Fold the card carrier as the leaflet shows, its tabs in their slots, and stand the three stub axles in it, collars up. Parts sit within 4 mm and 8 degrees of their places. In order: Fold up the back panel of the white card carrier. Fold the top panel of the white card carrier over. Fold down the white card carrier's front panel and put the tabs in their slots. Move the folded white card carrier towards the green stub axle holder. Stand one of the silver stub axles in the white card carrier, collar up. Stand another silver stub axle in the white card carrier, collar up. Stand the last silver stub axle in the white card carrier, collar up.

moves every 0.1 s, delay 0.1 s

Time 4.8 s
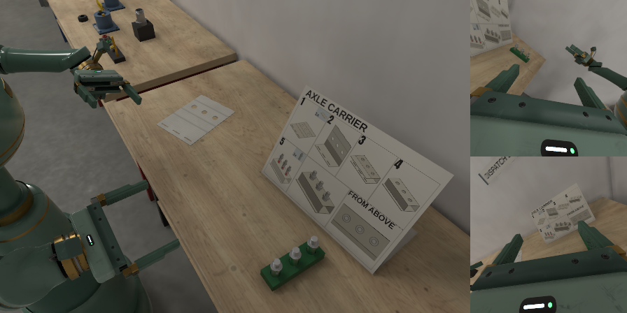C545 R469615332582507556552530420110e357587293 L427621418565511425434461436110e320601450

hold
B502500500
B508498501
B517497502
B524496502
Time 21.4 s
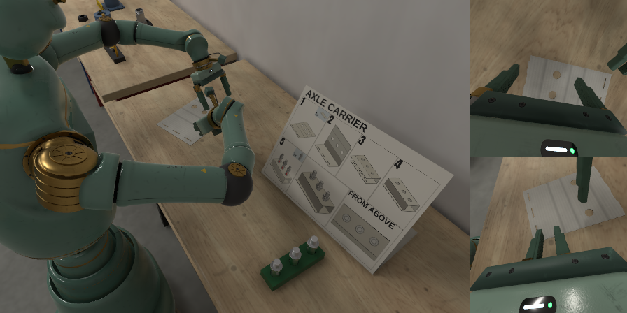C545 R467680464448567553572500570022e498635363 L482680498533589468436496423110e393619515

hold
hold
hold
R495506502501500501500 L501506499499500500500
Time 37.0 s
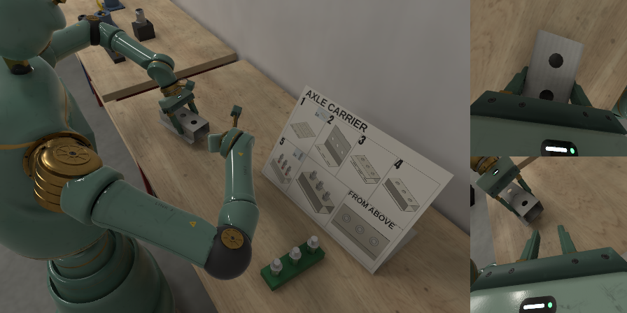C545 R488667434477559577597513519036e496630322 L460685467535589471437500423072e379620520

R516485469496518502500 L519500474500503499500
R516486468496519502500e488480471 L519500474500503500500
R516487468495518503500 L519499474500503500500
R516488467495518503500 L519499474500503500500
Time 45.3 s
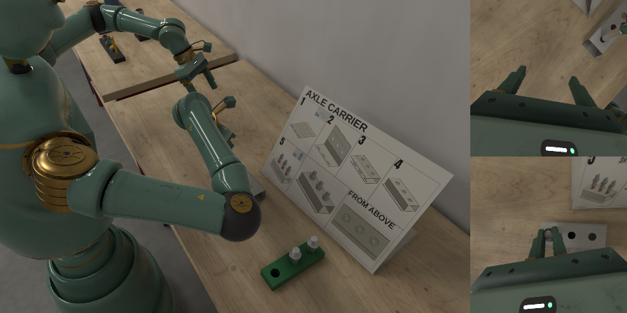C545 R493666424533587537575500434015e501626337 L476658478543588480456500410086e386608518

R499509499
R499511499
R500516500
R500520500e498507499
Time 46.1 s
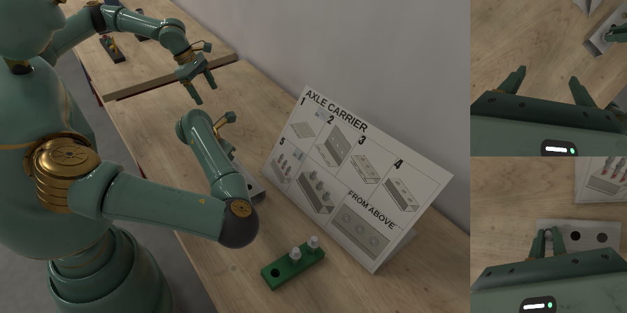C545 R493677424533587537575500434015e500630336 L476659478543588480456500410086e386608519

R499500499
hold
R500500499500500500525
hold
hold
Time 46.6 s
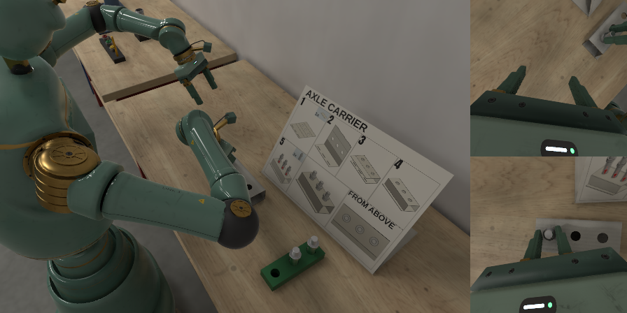C545 R493678424533587537575500434039e500630336 L476658478543588480456500410086e386608518

R499499500
R499498499
R496491496
R494483490500501500500
R498479477500505500500
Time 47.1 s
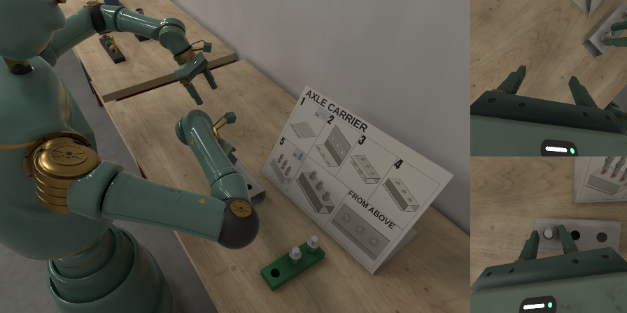C545 R492676424533587537575500434040e500629336 L476659478543588480456500410086e386608518

R506479465500509500500
R518486456500512500500
R527494452500515501500
R532498450500517501500
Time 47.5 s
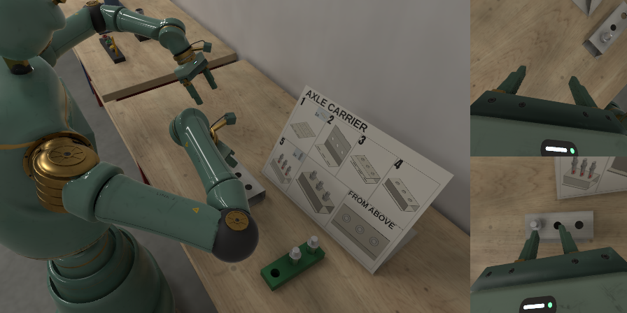C545 R495669411537587534568500426040e499624324 L476658478543588480456500410086e386608518

R532498451500516500500
R531498451499516500500
R531498450499517500500
R531498450500517499500
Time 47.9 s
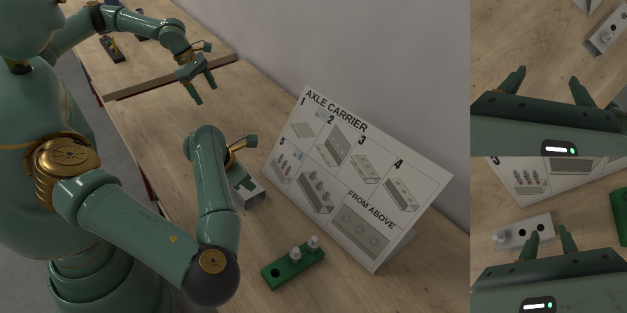C545 R508668390543587524548501412040e490619304 L476659478543588480456500410086e386608519

R531498450500517500500
R531497450500516500500
R531498450500516500500
R530498450499517500500
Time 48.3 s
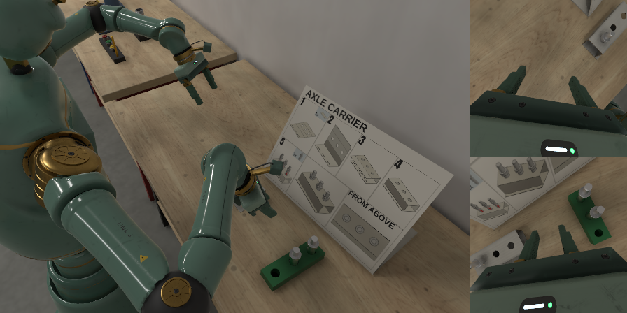C545 R521667369547587513526501403040e480613291 L476658478543588480456500410086e386608519

R529497453499516500500
R523498462500513499500
R515499474500509499500
R507499486
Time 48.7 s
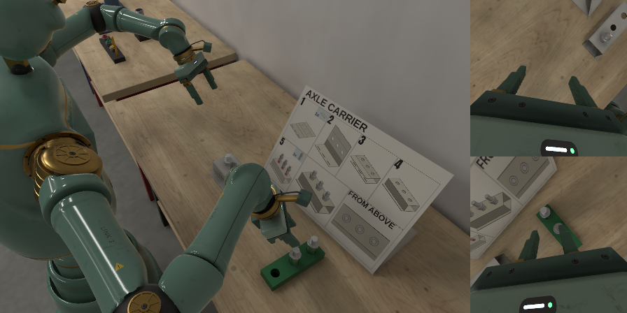C545 R533667350549587502504501400040e473609285 L476658478543588480456500410086e386608519

hold
hold
hold
hold
R500505500
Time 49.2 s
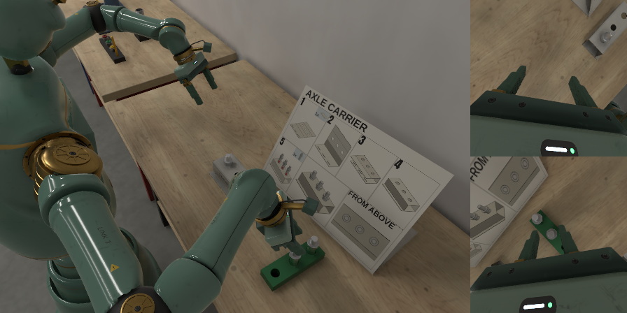C545 R535666347549587500500500400040e472608285 L476659478543588480456500410086e386608518

R500511500
R500517499
R499520500
R499519500
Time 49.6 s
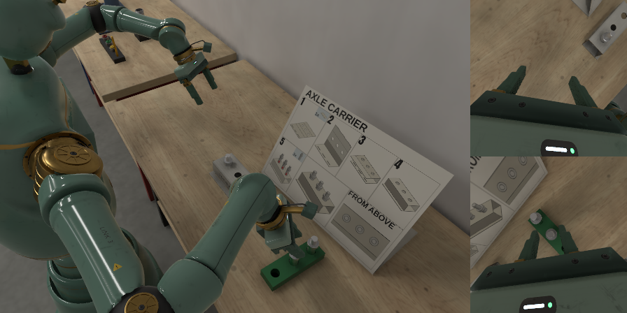C545 R535671346549587500500500400040e472609285 L476658478543588480456500410086e386608518

R499513500
R499507500
hold
hold
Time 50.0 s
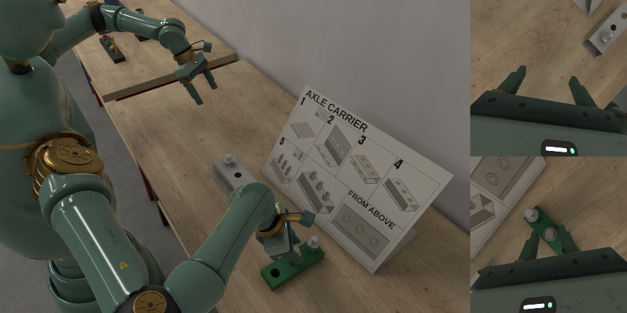C545 R535677347549587500500500400040e473610286 L476658478543588480456500410086e386608518

hold
R500499499500500500460
hold
hold
hold
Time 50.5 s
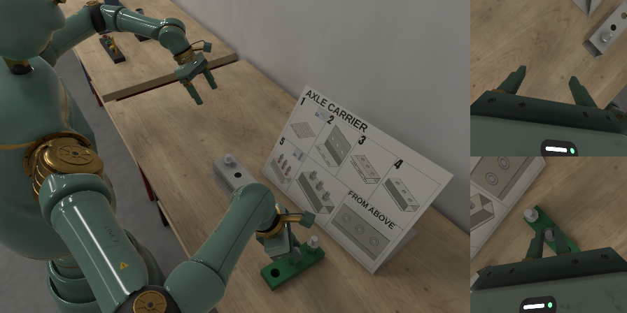C545 R535677346549587500500500400015e473610286 L476658478543588480456500410086e386608518

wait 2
R499494500
R499486500
R498475502
R497466505500499500500
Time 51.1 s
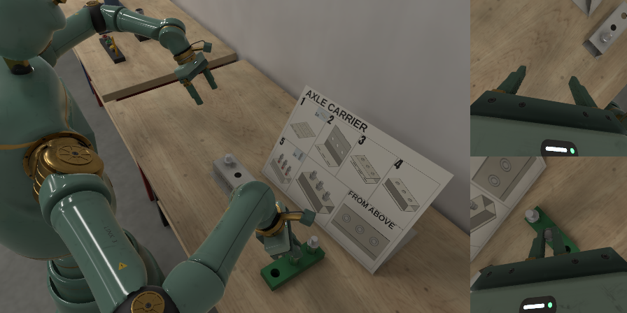C545 R535674346549587500500500400015e473609285 L476659478543588480456500410086e386608518

R490468515500494500500
R479480532500488500500
R472492544500484500500
R470498548500483500500
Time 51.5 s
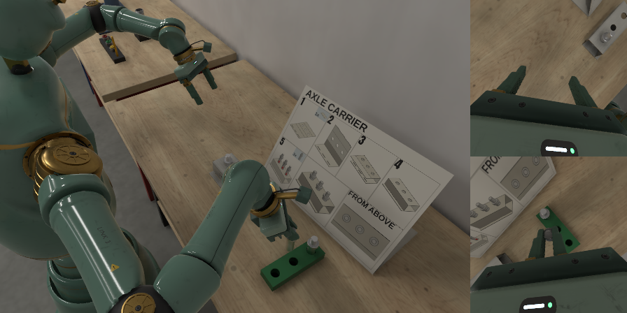C545 R530663353549587504509500400015e473609286 L476658477543588480456500410086e386608518

R469501549500482500500
R468500549500482500500e522510521
R468500548501482500500e522508525
R468500549501482499500
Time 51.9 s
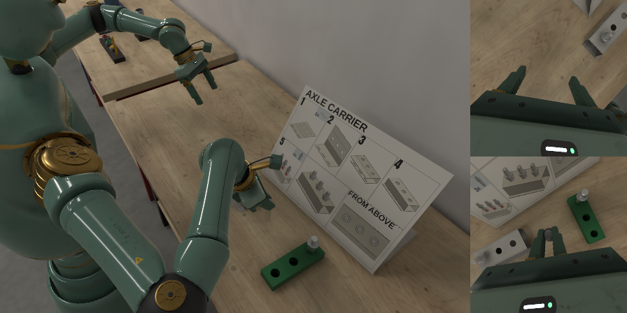C545 R518663374547587516534500406015e481613293 L476658477543588480456500410086e386608518

R468502548500483500500
R468500548500482500500
R472500542500484500500
R478500531501488500500
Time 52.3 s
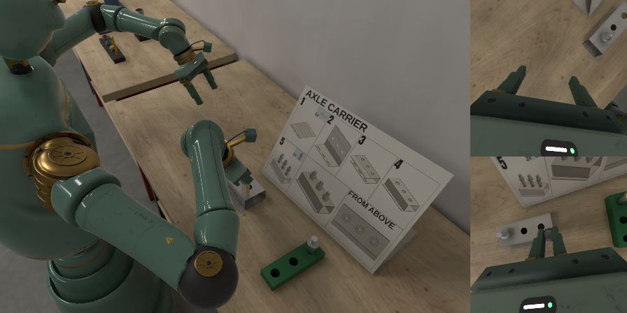C545 R504663394542586528557500418015e492618307 L476659478543588480456500410086e386608518

R487500518501493500500
R494499507
hold
hold
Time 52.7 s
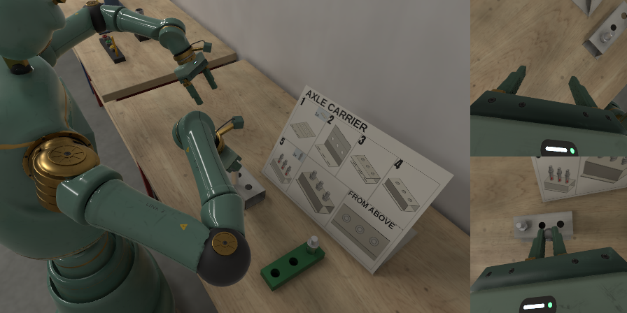C545 R498663403538586533566500425015e495621315 L476658478543588480456500410086e386608518

hold
hold
R500500505
R501500510
R503500516
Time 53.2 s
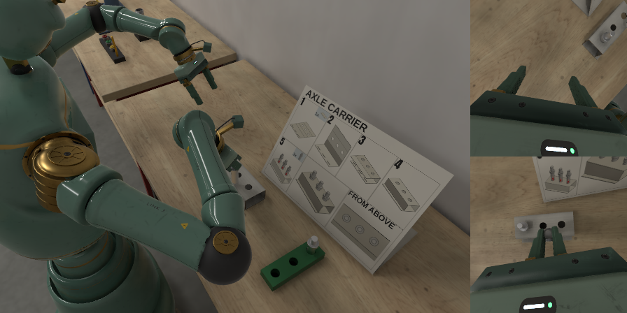C545 R498663404538586534566500425015e496621315 L476658477543588480456500410086e386608518

R504500520
R503499518
R502500513500500500500
R500503507
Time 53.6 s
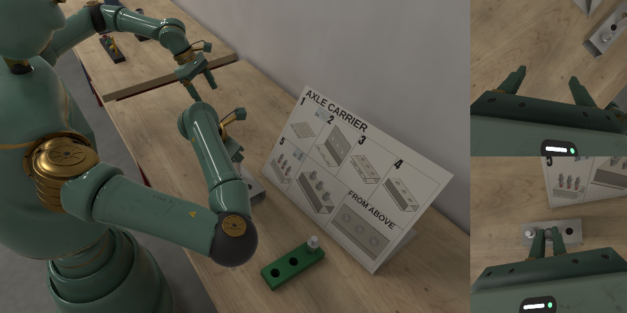C545 R500663412538586533566500425015e499622323 L476659478543588480456500410086e386608518

R500507502
R500508500
R500508499
R499510499
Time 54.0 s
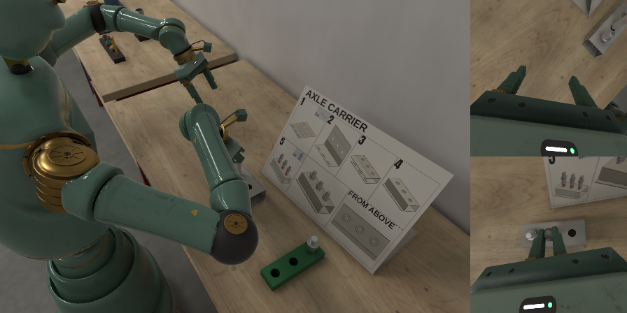C545 R500666413538586533566500425015e499624325 L476658478543588480456500410086e386608518

R499512499e499502500
R499516500
R500519500
R499518500
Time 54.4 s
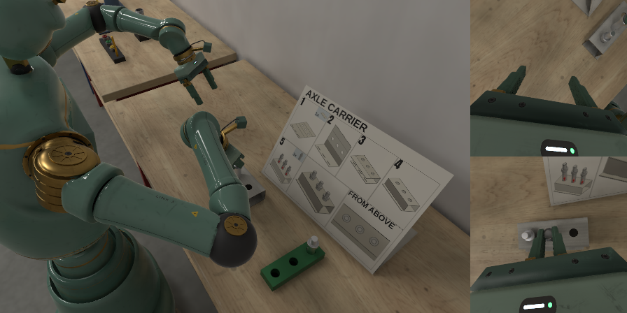C545 R500673413538586533566500425015e498625325 L476659478543588480456500410086e386608518

R500513499e499502500
R499506499e500498500
Re500498501
hold
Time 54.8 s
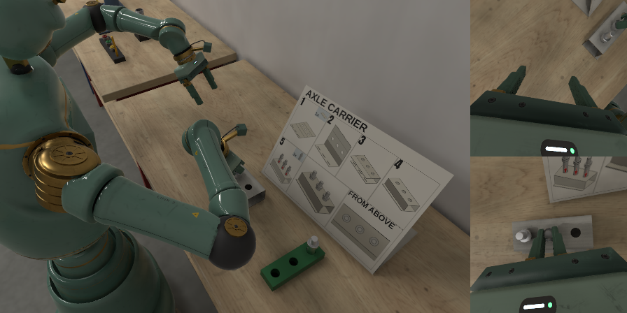C545 R500677413538586533566500425015e498627325 L476658478543588480456500410086e386608518

hold
R500500500500500500525
hold
hold
hold
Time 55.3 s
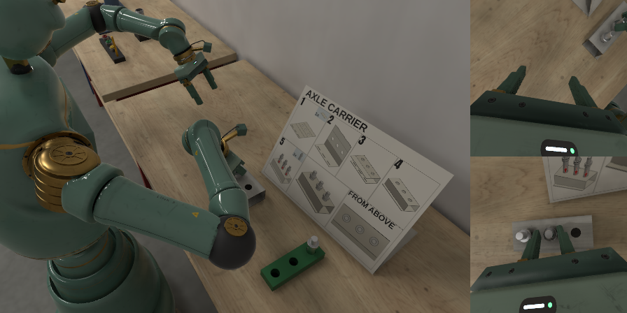C545 R500678413538586533566500425040e498627325 L476659478543588480456500410086e386608518

R497495498
R493487494
R496480485500502500500
R505478473500506500500
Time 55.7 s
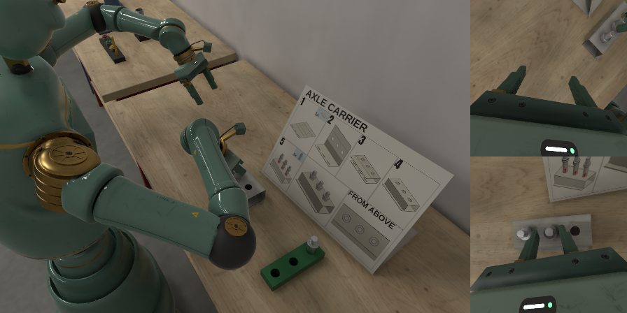C545 R499675412538586533566500425040e498626324 L476659478543588480456500410086e386608518

R518482464500510500500
R531490459500513500500
R538496457500514500500
R540498456500515500500
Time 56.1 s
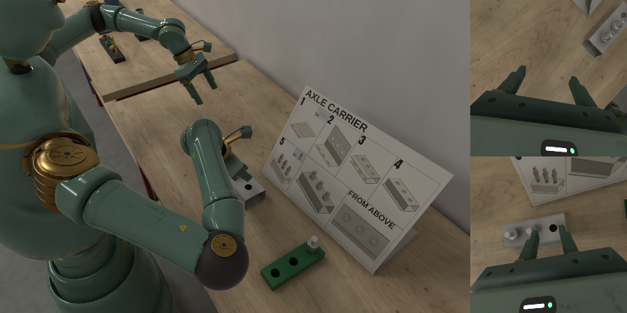C545 R506668398542586528556500417040e494620311 L476658477543588480456500410086e386608518

R540498456500515499500
R539498457500515499500
R539497457500515499500
R539497458500515500500
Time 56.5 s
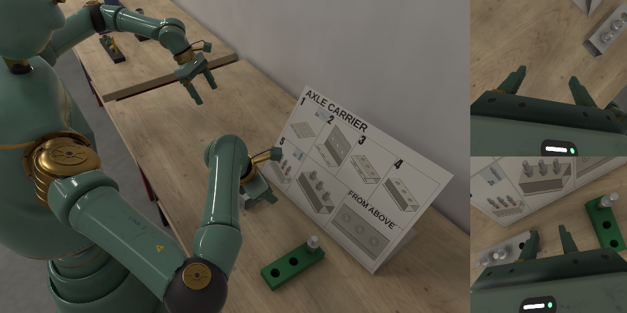C545 R523668380547586519536500407040e486616298 L476658478543588480456500410086e386608518

R539498457500515500500
R539498457500515499500
R533498463500513499500
R524498472500509499500
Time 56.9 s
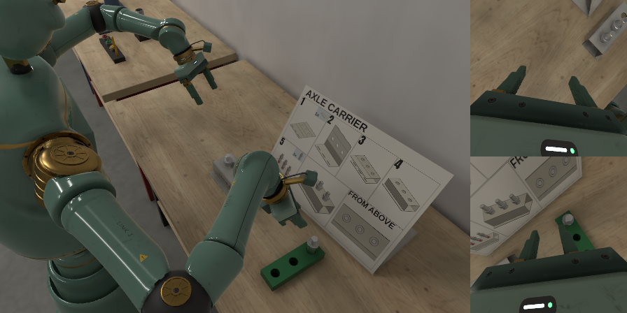C545 R540667362550586508515501401040e481613292 L476658478543588480456500410086e386608518

R515498482499506500500
hold
hold
R499499500500500499500
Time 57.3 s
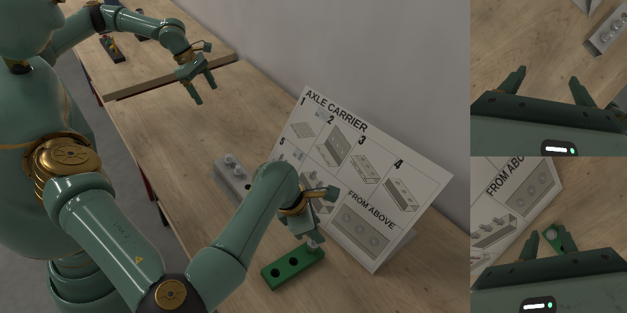C545 R547666354551586503506500400040e480613292 L476658478543588480456500410086e386608518

hold
R500500500
hold
hold
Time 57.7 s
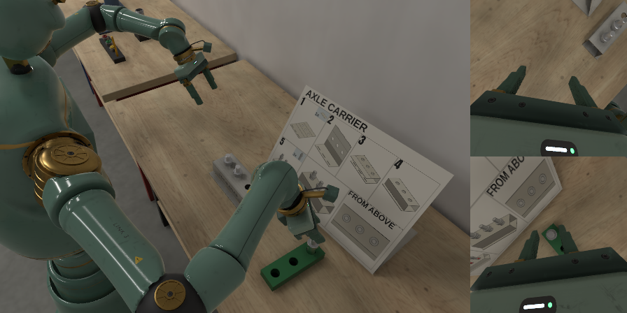C545 R547666354552586503506500400040e480613291 L476658477543588480456500410086e386608518

hold
R499505500
R499511500
R499517500
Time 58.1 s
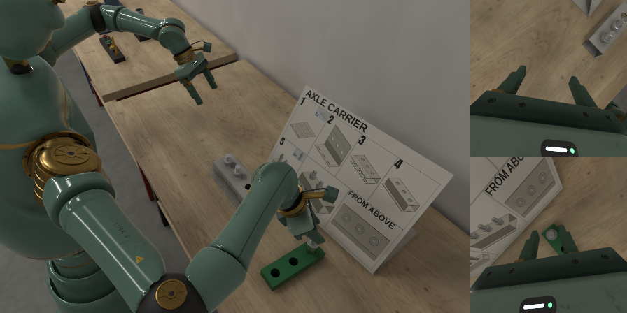C545 R547668354551586503506500400040e480613292 L476658478543588480456500410086e386608518

R499521500
R499519499
R500514499
R500507500
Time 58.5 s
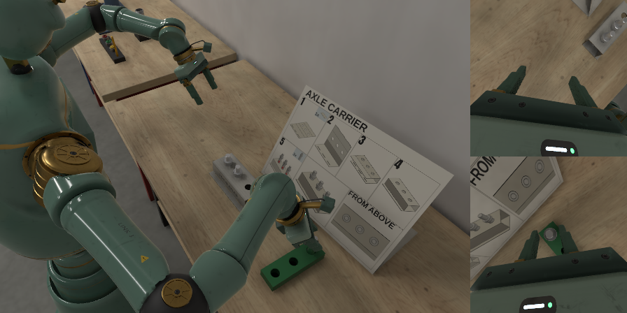C545 R547676354551586503505500400040e480615292 L476659478543588480456500410086e386608518

hold
hold
hold
R499499500500500500460
hold
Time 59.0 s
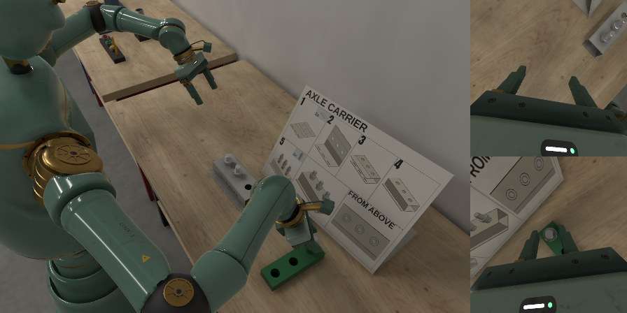C545 R547677354551586503505500400040e481615292 L476658478543588480456500410086e386608518

hold
hold
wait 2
R500494500
R500486500
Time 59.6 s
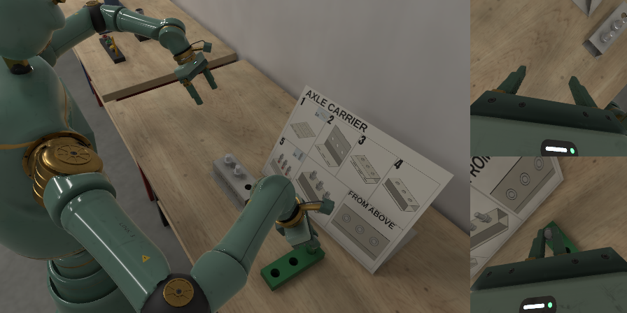C545 R547677354551586503505500400015e481615292 L476659478543588480456500410086e386608518

R498475501500499500500
R495465503
R486468512500495500500
R473480525500490500500
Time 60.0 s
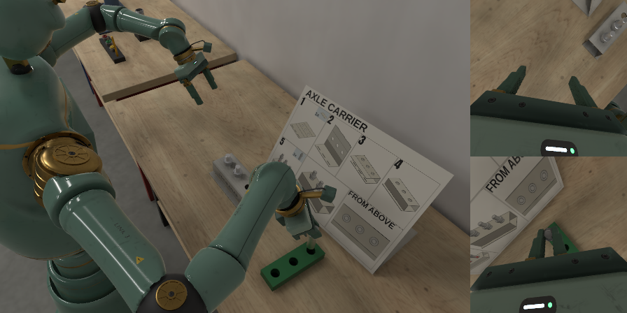C545 R545666355552586504507500400015e480613292 L476658477543588480456500410086e386608518

R463492535500486500500
R458497540500484500500
R457500540501484500500e508501508
R458501539501484500500
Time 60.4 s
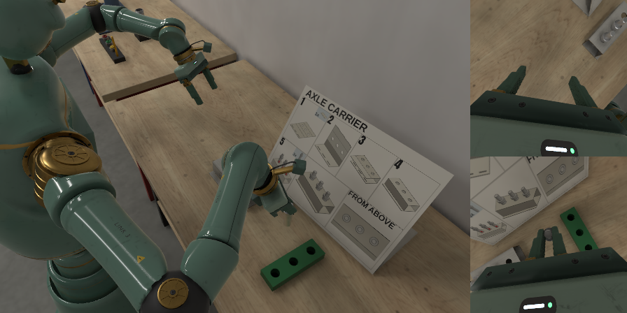C545 R530662370550585514527500404015e481613292 L476659478543588480456500410086e386608518

R458500539500484499500
R457501539500484500500
R463500534500487500500
R471500526500490500500
